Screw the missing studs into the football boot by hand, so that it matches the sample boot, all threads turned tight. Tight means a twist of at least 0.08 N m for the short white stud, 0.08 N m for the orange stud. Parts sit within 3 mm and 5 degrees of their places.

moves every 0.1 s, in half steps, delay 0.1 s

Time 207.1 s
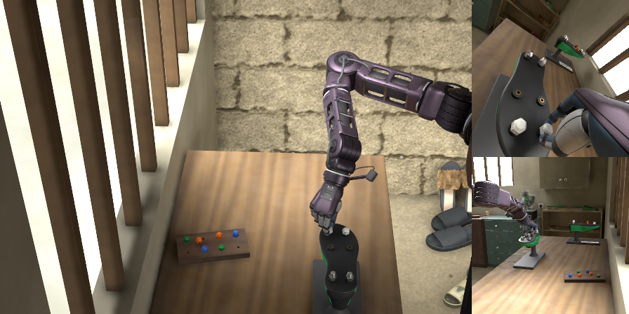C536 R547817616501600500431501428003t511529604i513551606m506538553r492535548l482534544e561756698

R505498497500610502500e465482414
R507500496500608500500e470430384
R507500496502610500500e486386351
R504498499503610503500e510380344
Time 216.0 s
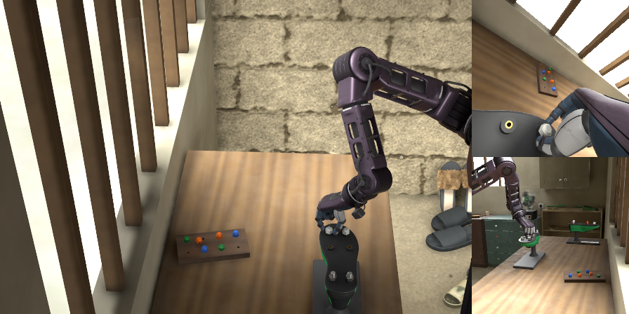C536 R547817616500600500404500527011t513523604i513556605m505538553r492534547l482535543e561726658

R502500499498392500500i500501500r500501504l500498504e484544630
R503500497498390500500t500499501r500499505l500499503e492566646
R502500499500390500500m500498504l501499505e504580647
R502498500500396502500m500499504r500500502e516578625
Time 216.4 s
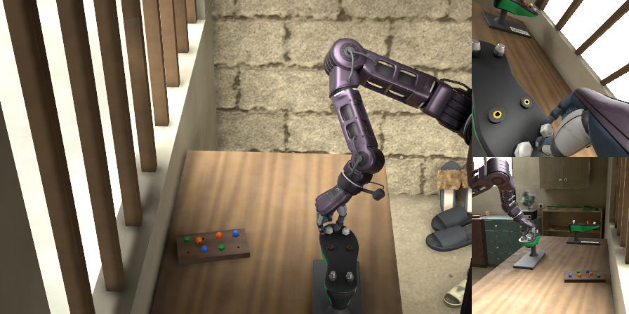C536 R548817615501600500410501457012t513522604i513557605m505537557r492534552l482534546e559734679

R500498500498408501500m500499503r500500502l501499503e521552587
R500500500498420500500m500500502
R500500498500428500500m500501501r500500502l500500501
R499498498500432500500m500501501e504490501
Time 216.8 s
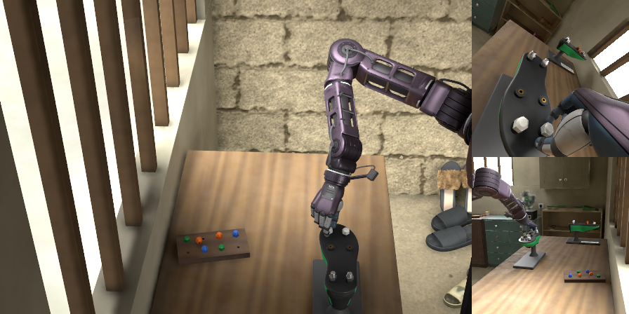C536 R548817616501600500460500408012t513522605i513557605m505536561r492534555l482533550e563743697

R499498498500438500500e499516506
R499500498500440500500e495540513
R500500498500436500500m500500501e490554506
R502500499500422500500e486562497
